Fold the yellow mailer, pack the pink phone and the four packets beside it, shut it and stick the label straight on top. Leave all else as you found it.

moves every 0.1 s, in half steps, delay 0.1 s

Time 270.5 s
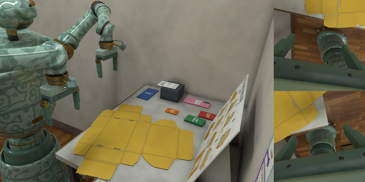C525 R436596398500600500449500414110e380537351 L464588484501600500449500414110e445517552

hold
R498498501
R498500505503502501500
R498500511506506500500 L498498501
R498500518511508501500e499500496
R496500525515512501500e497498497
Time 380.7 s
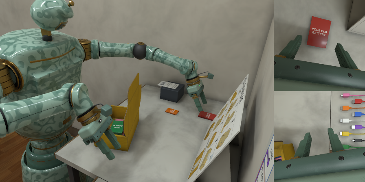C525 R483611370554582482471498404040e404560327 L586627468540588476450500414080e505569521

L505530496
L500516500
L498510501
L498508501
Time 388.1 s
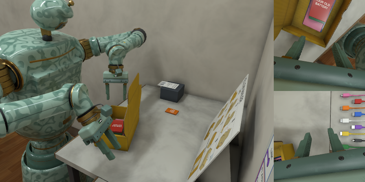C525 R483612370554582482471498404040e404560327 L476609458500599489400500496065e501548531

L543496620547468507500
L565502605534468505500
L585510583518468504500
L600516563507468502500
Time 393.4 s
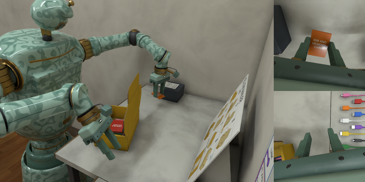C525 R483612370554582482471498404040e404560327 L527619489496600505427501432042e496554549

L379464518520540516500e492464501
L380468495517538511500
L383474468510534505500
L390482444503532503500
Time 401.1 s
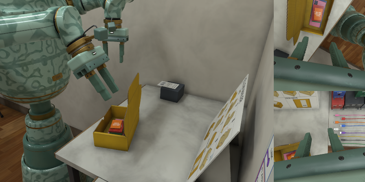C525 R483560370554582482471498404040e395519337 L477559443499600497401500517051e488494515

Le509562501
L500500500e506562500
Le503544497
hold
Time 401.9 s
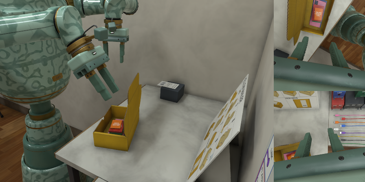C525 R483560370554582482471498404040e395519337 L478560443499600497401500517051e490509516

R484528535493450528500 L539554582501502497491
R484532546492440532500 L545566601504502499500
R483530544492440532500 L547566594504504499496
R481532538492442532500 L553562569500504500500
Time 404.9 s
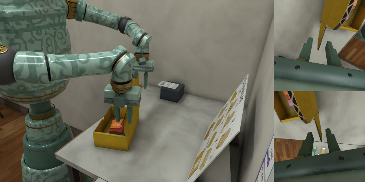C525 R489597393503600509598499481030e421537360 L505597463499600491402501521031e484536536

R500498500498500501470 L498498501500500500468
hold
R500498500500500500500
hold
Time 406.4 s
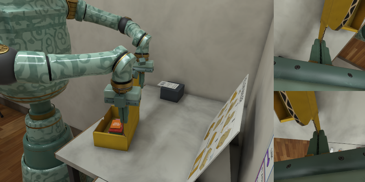C525 R489597393503600508598499481002e421537360 L505597463499600491402501521002e484536536

R479498507502536493500 L478500503498464494500
R479500507502536493500 L477500501498464494500
R480500509501536491500 L479502501496462495500
R480500511502536493500 L478502499496462495500
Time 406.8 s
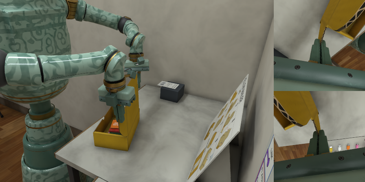C525 R486597394510599506590493456002e417537355 L501598463507599489400507496002e483536540

R480502511504536492500 L478502499496464495500
R483502512504536492500 L478504499496464495500
R483502512504536492500 L480504496494464496500
R484502514506536492500 L480504496494464496500
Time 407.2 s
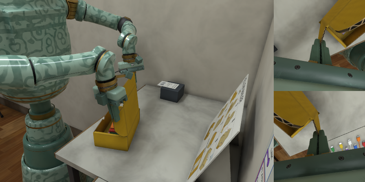C525 R482598396517598503574489434002e413538352 L497598463515598489406511468002e483537541

R486502513505536490500 L479504494494464496500
R486504513506536492500 L481504494494464496500
R486504515506536492500 L481504494493464498500
R486504515506536492500 L482506491493464498500
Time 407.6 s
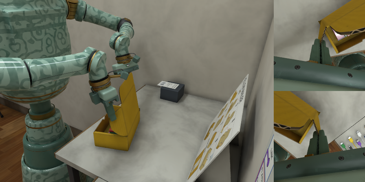C525 R479598398524597501552487416002e410539351 L493599462523597489419513443002e482539540

R489504517508536491500 L482506491492464496500
R491504516507534489500 L482506491490464497500
R491504516507534489500 L484506491490464497500
R491504516508536491500 L485506488490464497500
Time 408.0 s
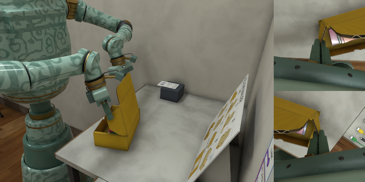C525 R476599401530595497526489404002e409541351 L490600460530595489438511422002e482541537

R493506517509534490500 L487506487489466498500
R493506517509534490500 L487506487489466498500
R496504518509534489500 L487504487489466498500
R496504518509534490500 L487504487489466498500
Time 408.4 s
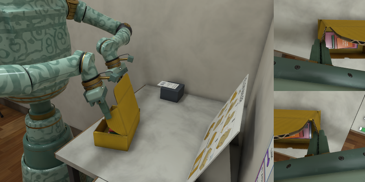C525 R475601405536593494499494400002e408545352 L487602457536593491461506408002e481544533

R498504518511534490500 L489504487487466498500
R497506516509530489500 L489506487486468496500
R491510511504518482500 L487510494489480487500
R486516507498506475500 L485516499493494479500
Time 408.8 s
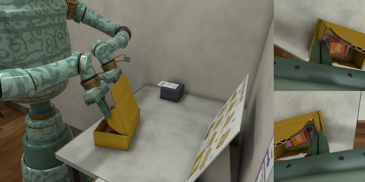C525 R474602408541591491473502404002e408549355 L485603455542590492486498401002e480548529

R483518506495500474500 L482520502494500477500
R483520506495498472500e469524496 L484520503493500475500
R485520505495498472500 L484522503495500474500
R487520505496498476520 L486520503496500476500
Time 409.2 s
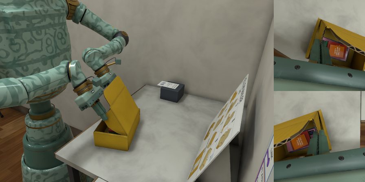C525 R471606409557581487471505404002e402555354 L482607455559580488489494401002e477555528

R491512503497498486500 L490512501497502486500e482524502
hold
hold
R494494500500498500500
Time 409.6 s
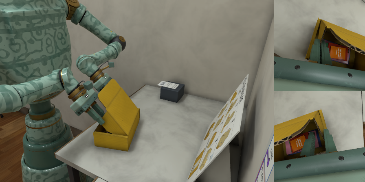C525 R469608410567573485472506404022e398558355 L480609455567573486487493401002e473560528

R472464505
R451438506
R455450479e473482471
R471474453497498503512e469464458
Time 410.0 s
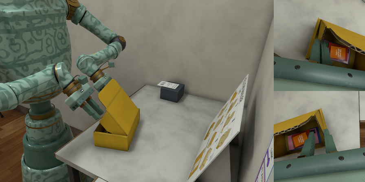C525 R464601410567573486473507404022e395558353 L480609455567573486487493401002e473560528

R488486458488478515500e486450460
R497486480477458527518e512440468
R501484489474448534500
R501484491474446536512
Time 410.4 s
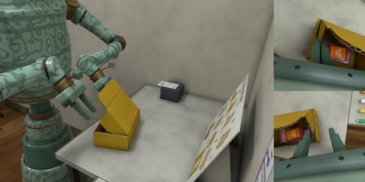C525 R460597403561578490489496401045e393548345 L480609455567573486487494401002e473560528

R499484492476444536500
R500484494476444534514
R502486499479442532500
R502490506484440533515
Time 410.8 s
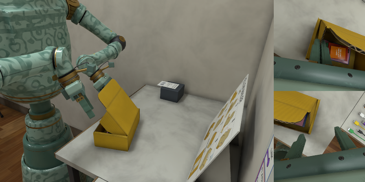C525 R460594401543590495533479408071e399536342 L480609455567573486487494401002e473560528

R503492509488440532500
R505494513491438530515
R505496515494438532500
R506496517496440531508
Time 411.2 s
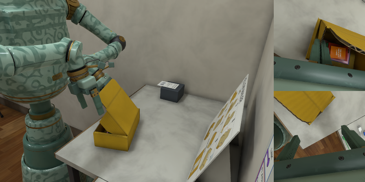C525 R461592403521598500575484435101e407529345 L480609455567573486487494401002e473560528

R513504532500446523500
R526514550507456514500
R538530574518468502500
R545538588524478496500
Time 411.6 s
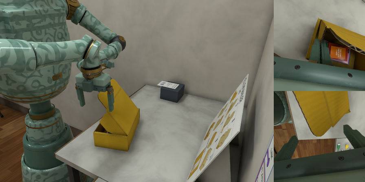C525 R464593410502600505596499471109e416529352 L480609455567573486487494401002e473560528

R528530569517490494500
R503516541507498496500
R491510529
R489510525
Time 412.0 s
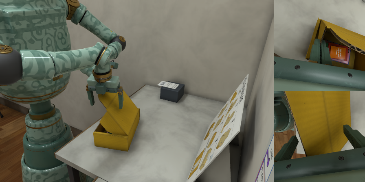C525 R469599425503599517598500481109e421537360 L480609455567573486487494401002e473560528

R494506515
hold
L500500500
R498500501
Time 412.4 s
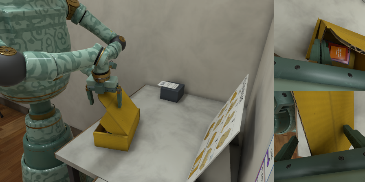C525 R468601428504599517598500480110e422538362 L480609455567573486487494401002e473560528

L500500500500500500520
hold
hold
hold
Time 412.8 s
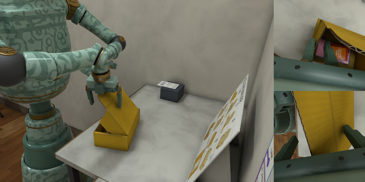C525 R468601428504599517598499480110e422538362 L480609455567573486487494401022e473560528

L494494502
L472464505e472532512
L453436516e442562522
L469448538500498500500e443552545
L497474560501500504492e474508566
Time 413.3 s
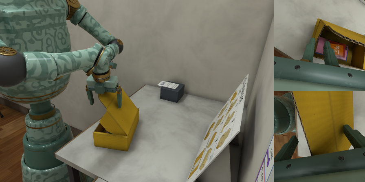C525 R468601428504599517598499480110e422538362 L475602457567573486487493401022e467566530

L528492571510506524500e521450581
R498502501 L549500570518514547495
R492508503 L562502551514516554500
R484514503 L572506526504512554500
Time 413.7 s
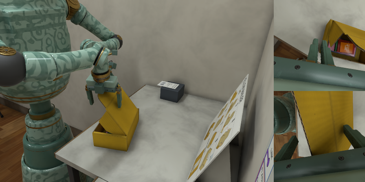C525 R468601428504599517598499480109e421538361 L479600470552585489483498402008e469558546

R480520505 L589510499494508551500
R478522503 L599514479486506545492
R478526503 L598518465480506541500
R478528503 L590522454479506539500
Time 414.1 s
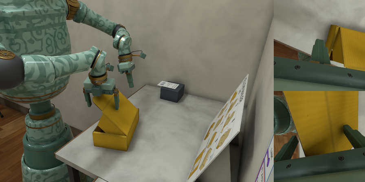C525 R465604429504598517598499480110e420540361 L497602472516597484478488403000e473548552

R480528503 L574528437479504532500
R482528504 L554534418477500525500
R486528503 L528538404477500520500
R488528502 L509540391478498516500
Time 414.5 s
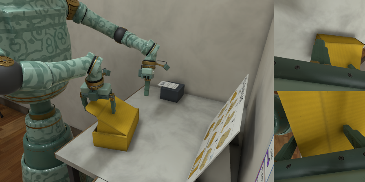C525 R461610429504598517598499480109e418544361 L513608459491595469481468407000e477551536

R490526501 L489540387481498513500
R492524501 L474538386483498512500
R494522500 L464536388483496512500
R496518499 L463534397485496511500
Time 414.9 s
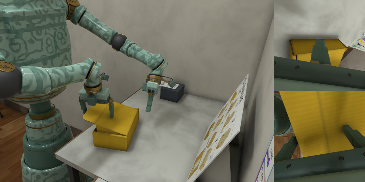C525 R459615430504598517598499481109e416547362 L512617435480587455486453413000e476556513

L474522435492498507500
L490506476
hold
hold
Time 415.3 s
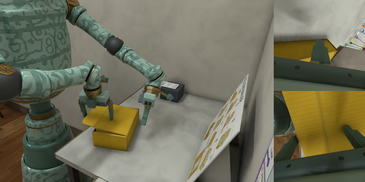C525 R459617430504598517598499481109e416548362 L507621421476583449491446416000e472557500

L485510501
R500502500 L472518503500502500500
R503508501499502498500 L466520505
R507512502499502496500 L468518505500502500500
